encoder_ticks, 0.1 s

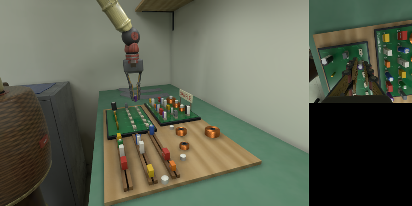R joints -22 23 31 91 -1 35 -68, 558 210 101, 0 -1 -100, 100 0 0, 15. Torso joints 263. Camera 511 -604 325, 16 94 -31, 98 -18 -4
1799,2309,2404,3083,2040,2441,1278,15,263

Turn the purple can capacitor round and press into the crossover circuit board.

1778,2330,2401,3063,2050,2444,1224,0,263
